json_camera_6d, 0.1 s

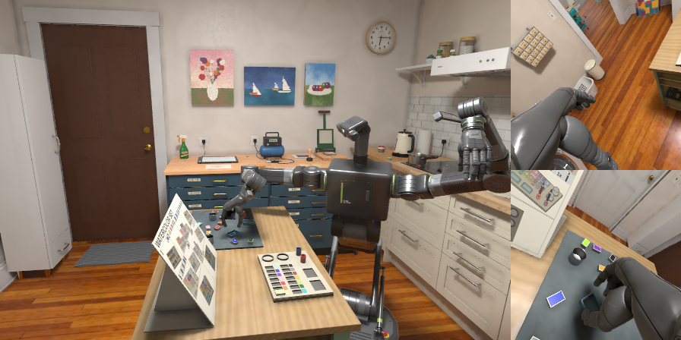R -104 243 1364, -1 98 21, -100 -3 9, 29, tips 15 17 125, 15 77 125, 7 43 74, -10 40 66, -21 39 60. L 674 7 985, -1 97 24, 39 -21 90, 96, tips 15 12 123, 21 -106 124, 4 -106 125, -13 -107 122, -28 -104 102. Base. Camera 632, 0 -97 -23
{"right": {"position": [-0.104, 0.243, 1.364], "rotation": [-0.094, 0.211, -0.973, -0.996, -0.025, 0.091], "gripper": 0.029, "thumb": [0.015, 0.017, 0.125], "index": [0.015, 0.077, 0.125], "middle": [0.007, 0.043, 0.074], "ring": [-0.010, 0.040, 0.066], "little": [-0.021, 0.039, 0.060]}, "left": {"position": [0.674, 0.007, 0.985], "rotation": [-0.921, -0.097, 0.376, 0.389, -0.215, 0.896], "gripper": 0.096, "thumb": [0.015, 0.012, 0.123], "index": [0.021, -0.106, 0.124], "middle": [0.004, -0.106, 0.125], "ring": [-0.013, -0.107, 0.122], "little": [-0.028, -0.104, 0.102]}, "base": [0.000, 0.000, 0.000]}

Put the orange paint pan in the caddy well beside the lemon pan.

{"right": {"position": [-0.129, 0.230, 1.419], "rotation": [-0.137, 0.219, -0.966, -0.991, -0.034, 0.133], "gripper": 0.029, "thumb": [0.015, 0.017, 0.125], "index": [0.015, 0.077, 0.125], "middle": [0.007, 0.044, 0.073], "ring": [-0.010, 0.040, 0.066], "little": [-0.021, 0.039, 0.060]}, "left": {"position": [0.674, 0.007, 0.985], "rotation": [-0.921, -0.098, 0.376, 0.388, -0.215, 0.896], "gripper": 0.096, "thumb": [0.015, 0.012, 0.123], "index": [0.021, -0.106, 0.124], "middle": [0.004, -0.106, 0.125], "ring": [-0.013, -0.107, 0.122], "little": [-0.028, -0.104, 0.102]}, "base": [0.000, 0.000, 0.000]}
